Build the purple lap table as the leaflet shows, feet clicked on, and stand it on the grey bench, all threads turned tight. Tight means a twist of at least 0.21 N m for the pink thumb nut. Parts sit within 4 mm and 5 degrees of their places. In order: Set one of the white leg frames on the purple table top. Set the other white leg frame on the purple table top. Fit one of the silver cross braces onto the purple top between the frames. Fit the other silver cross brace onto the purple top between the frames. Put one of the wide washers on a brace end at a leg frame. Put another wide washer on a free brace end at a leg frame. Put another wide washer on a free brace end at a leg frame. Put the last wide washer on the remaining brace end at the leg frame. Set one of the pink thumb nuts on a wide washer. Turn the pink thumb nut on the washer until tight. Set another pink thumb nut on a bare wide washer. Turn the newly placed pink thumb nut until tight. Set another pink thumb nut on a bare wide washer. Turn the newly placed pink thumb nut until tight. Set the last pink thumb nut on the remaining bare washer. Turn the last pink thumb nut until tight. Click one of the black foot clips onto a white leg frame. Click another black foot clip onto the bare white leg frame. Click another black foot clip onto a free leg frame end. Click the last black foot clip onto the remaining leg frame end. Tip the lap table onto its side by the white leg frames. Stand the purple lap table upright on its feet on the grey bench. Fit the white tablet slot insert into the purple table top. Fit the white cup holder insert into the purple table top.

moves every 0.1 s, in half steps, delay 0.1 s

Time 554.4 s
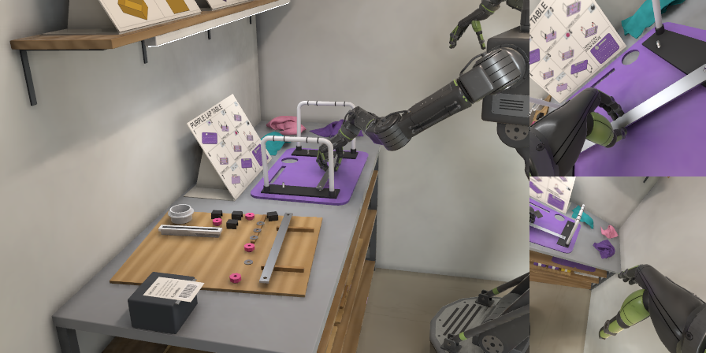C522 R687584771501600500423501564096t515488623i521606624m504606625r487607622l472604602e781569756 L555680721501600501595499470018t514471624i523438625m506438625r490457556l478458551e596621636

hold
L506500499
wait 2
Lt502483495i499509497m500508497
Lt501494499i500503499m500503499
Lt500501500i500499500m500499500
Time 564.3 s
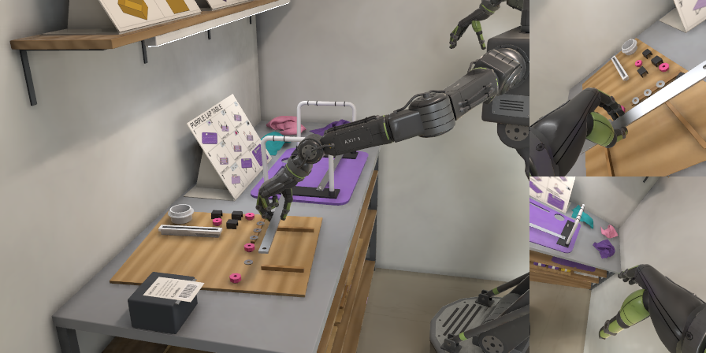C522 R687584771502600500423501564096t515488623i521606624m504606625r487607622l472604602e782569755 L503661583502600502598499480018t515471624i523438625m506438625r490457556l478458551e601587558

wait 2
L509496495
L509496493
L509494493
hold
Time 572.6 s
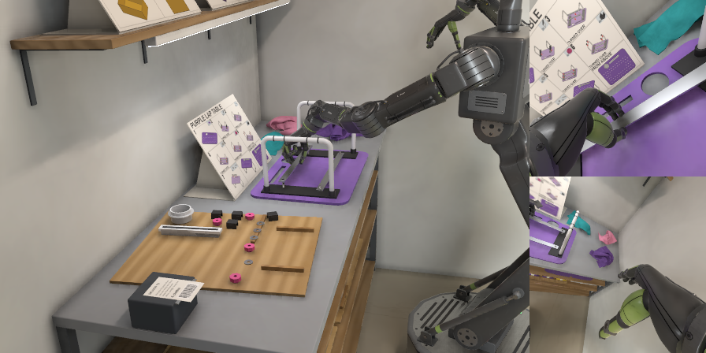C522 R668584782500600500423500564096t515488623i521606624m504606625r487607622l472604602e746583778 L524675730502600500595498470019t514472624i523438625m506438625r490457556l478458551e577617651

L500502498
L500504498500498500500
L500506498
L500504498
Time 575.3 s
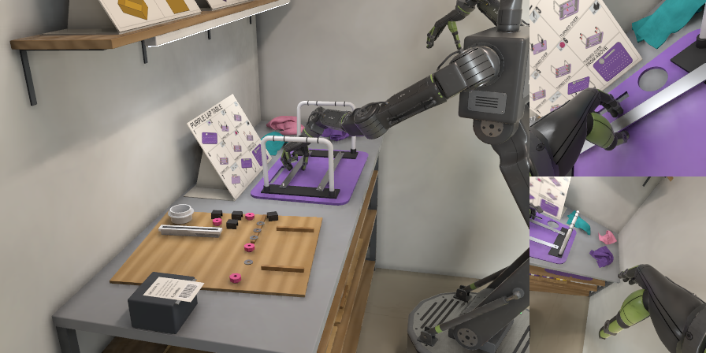C522 R668584782500600500423500564096t515488623i521606624m504606625r487607622l472604602e746583778 L524681730501600500596499471035t515479625i524429625m506429626r490459560l478459554e579618653

L500472498r500500502
L500456496r500500502e485482491
L500446496r500500502l500500502
L500454498r500500502
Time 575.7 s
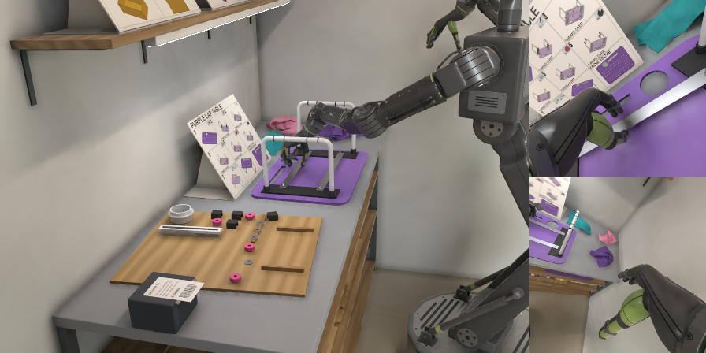C522 R668584782500600500423500564096t515488623i521606624m504606625r487607622l472604602e747582777 L524674730501600500596499471033t515477625i524429625m506429626r490459563l478461558e576615650

Lr500500502
L500498496498500500500r500500502
L500504498l501500500
L500504498r500501501
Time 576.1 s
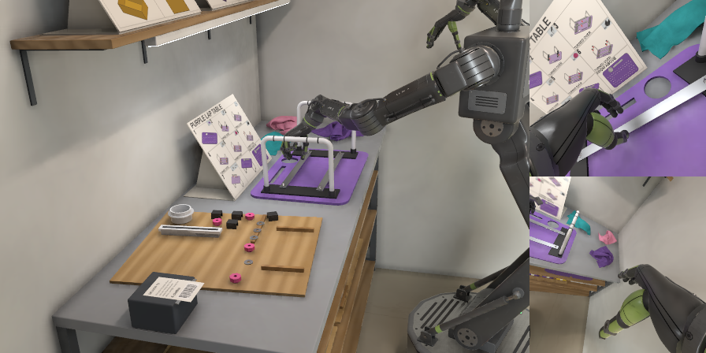C522 R668584782500600500423500564096t515488623i521606624m504606625r487607622l472604602e747582777 L524671730501600499596499471033t515477625i524429625m506429626r490459565l478461560e575615651

hold
hold
hold
Lt500501500i500498500m500501499
Lt500508501i499490502m499509495
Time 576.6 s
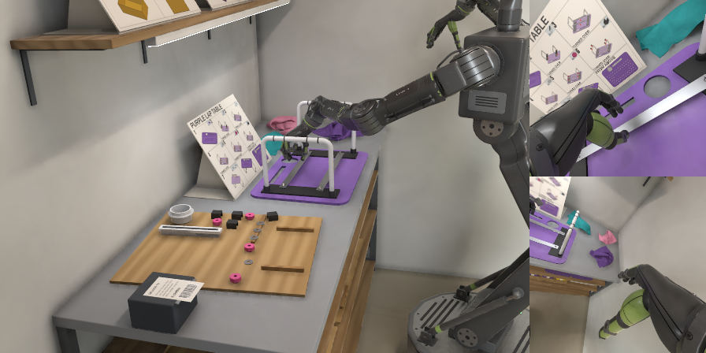C522 R668584782500600500423500564096t515488623i521606624m504606625r487607622l472604602e747582777 L524671730501600499596499470033t515478625i524429625m506429626r490460566l479461560e576615651

Lt500520501i496477501m499522478
Lt500529499i494472499m500526459
Lt500527497i494476496m500517460
Lm500504475
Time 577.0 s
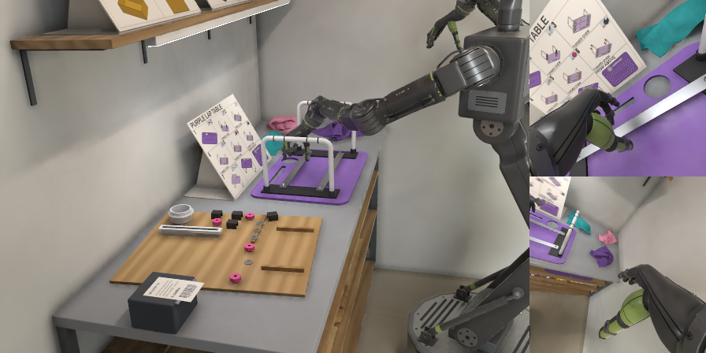C522 R668584782500600500423500564096t515488623i521606624m504606625r487607622l472604602e747582777 L524671730501600499596499471061t515505625i518400625m505457587r490460566l479461560e576615651

Li497494498m501501490
Lm500500495
Li499500500m501500496
hold
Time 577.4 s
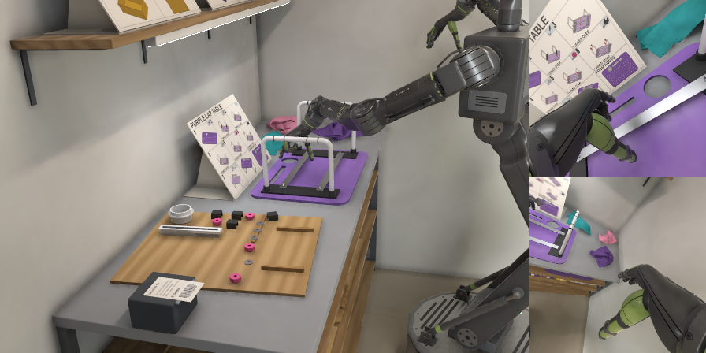C522 R668584782500600500423500564096t515488623i521606624m504606625r487607622l472604602e747582777 L524671730501600499596499470072t515512623i515394623m506457575r490460566l479461560e576615651

L499498492t500486502i500514502
L494498473t500483500i499518498
L488492453t500484497i500516496
L483480428t500489491i500514485
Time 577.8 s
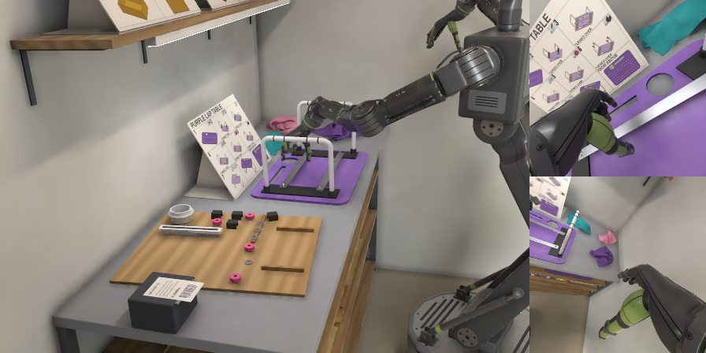C522 R668584782500600500423500564096t515488623i521606624m504606625r487607622l472604602e747582777 L523671725501600499596499471047t515496623i515412623m506456574r490460566l479461560e574616645

L478464414t501488484i501511485
L478446414500502498500t501490486i501510489
L479428422t501489491i501509496
L482416430500504500500t499498499i500501499e476462432
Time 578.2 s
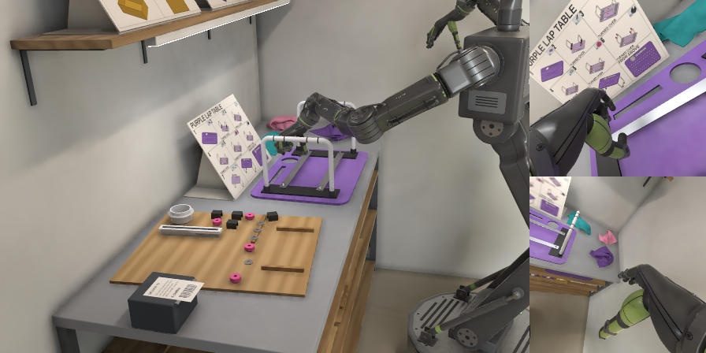C522 R668584782500600500423500564096t515488623i521606624m504606625r487607622l472604602e747582777 L518660707501600499595499470027t516483607i516426608m506456574r490460566l479461560e569613627

L482412434t500499499i500502499
L482410436500502500500t500497499i500502500
L482412432500502498500t501498499
L481418426500504498500t501496499
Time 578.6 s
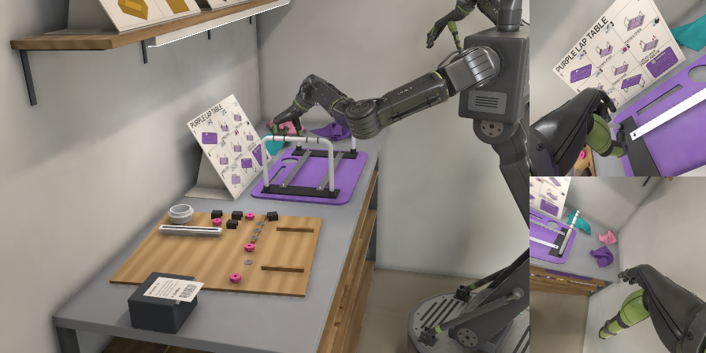C522 R668584782500600500423500564096t515488623i521606624m504606625r487607622l472604602e747583777 L513640692500600500595500468022t516479607i517429608m506456574r490460566l479461560e566604613

L477428420502504500500t500499500
L474444411502504500500t500496499i501506498m500500498r500500499l500500499
L473464403500504500500t500500499i500501499m499500500r500500501l500500499
L471492397500504500500t501500500i500499500r500500501l500500501
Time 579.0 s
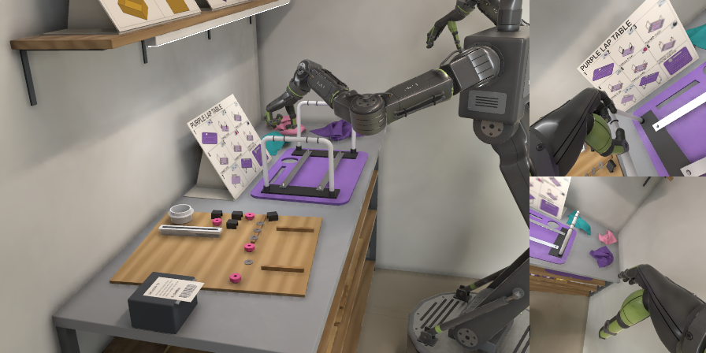C522 R668584782500600500423500564096t515488623i521606624m504606625r487607622l472604602e746583777 L508628673500600500593500464017t516477606i517433607m506456573r490460565l479461559e567597598

L471518397500504500500t501500501m500500501l500500501e525476424
L473536401500504500500t500499501
L475546405502504500500
L474554409502504500500
